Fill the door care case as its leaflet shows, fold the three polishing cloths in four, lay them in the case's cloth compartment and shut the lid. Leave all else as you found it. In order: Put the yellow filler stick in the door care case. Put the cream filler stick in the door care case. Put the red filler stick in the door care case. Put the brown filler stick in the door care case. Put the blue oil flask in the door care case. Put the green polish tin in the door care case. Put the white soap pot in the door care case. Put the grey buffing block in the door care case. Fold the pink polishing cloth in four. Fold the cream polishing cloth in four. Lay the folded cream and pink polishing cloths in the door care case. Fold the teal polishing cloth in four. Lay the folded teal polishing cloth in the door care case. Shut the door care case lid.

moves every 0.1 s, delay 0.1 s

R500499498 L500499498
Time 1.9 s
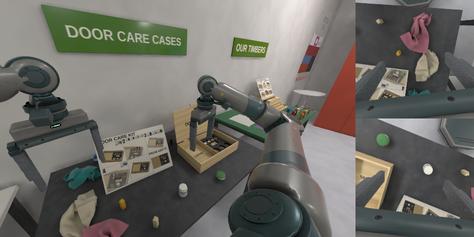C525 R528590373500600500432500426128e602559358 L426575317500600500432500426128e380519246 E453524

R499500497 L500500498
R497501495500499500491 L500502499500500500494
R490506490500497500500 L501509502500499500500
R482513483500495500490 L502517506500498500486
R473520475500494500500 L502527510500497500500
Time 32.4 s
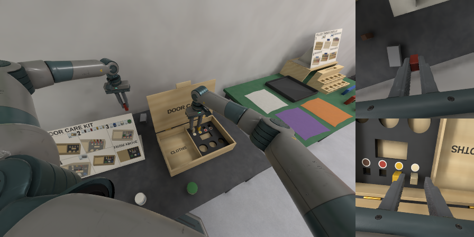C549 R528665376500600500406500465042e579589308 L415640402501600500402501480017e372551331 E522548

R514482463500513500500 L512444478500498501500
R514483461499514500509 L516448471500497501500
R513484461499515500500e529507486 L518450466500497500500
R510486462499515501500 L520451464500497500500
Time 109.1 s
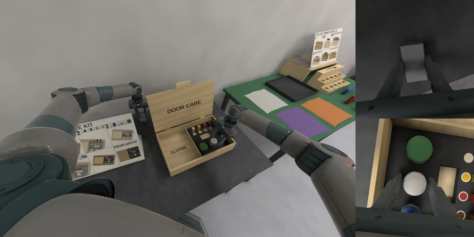C549 R556679355469594486460500592055e614597289 L433683413500600500401500489043e394582344 E522548

hold
R500498499 L500495499
R500496499 L500490498
R500491498 L500476498500500500500
R501485498 L500461498
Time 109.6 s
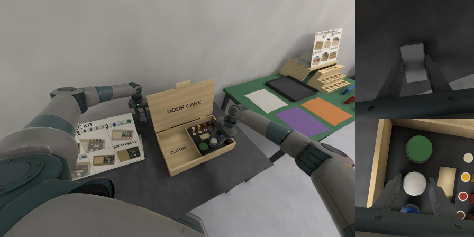C549 R555679355469594486460500592055e614597289 L433682412500600500401500489043e393582343 E522548

R501478498 L501448499
R501473498 L501441498
R500469498 L501438498
R500468498 L500437498
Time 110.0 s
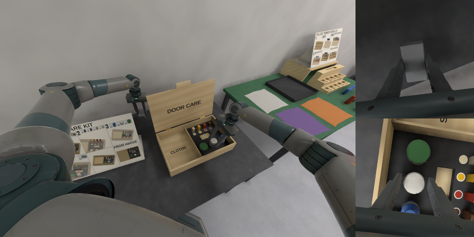C549 R556673355469594487460500592055e616594289 L434667412500600501401500489043e389575343 E522548

R501468498 L500437498
R502471495500499499500 L500437498
R504475490501496498500 L501437497
R506480484502494498500 L499438494500499500500
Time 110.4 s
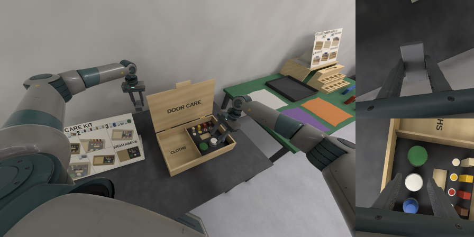C549 R556662355469594487460500592055e619589290 L434646412500600501401500489043e385566342 E522548

R509486478503491497500 L497442486500497500500
R511489474504489497497 L495447476499494500500
R513492471504488496500 L492452466499492500500
R512494469504487496500 L491455460499490500500e476483481
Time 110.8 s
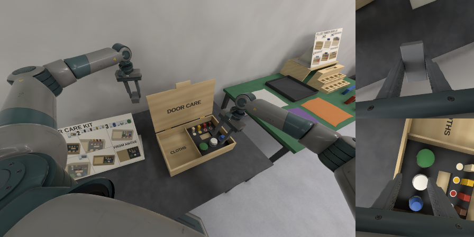C549 R558657349474596487452498588055e624586287 L432626409500600501401500486043e381559339 E522548

R513494469504487496500 L489457456499489500500e475484479
R513494469504487496500 L490458454499489500500e475485478
R513494470503487495500 L494462455499488500500
R513494470503487495500 L500467456499486500500
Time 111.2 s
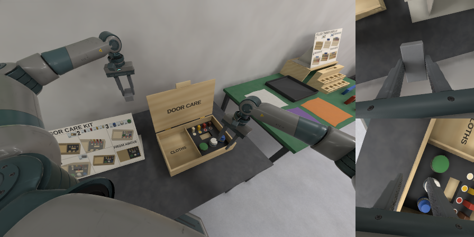C549 R562655339480597489439496579052e631584281 L429612395500600501403500474043e372554332 E522548

R513494470504487495500 L511478459499484500500
R513494470504487496500 L521488462499481500500
R513494470504487496500 L530496464499479500500
R513494470504487496500 L535500466499478500500
